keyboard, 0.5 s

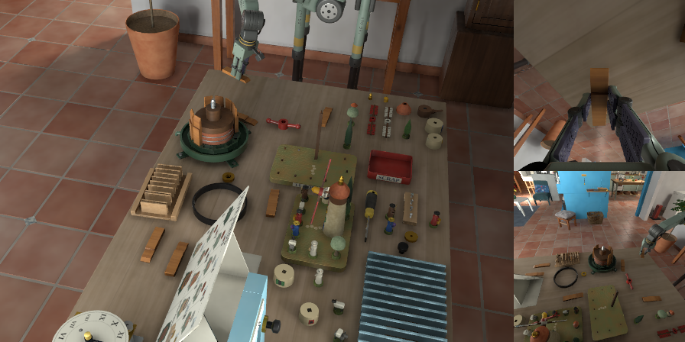R -43 1173 1903, -19 97 17, -65 1 -76, 27. Base. Camera 1251, 1 66 75, 100 -2 0

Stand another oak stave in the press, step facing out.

> x10 B -3 -35 1.7
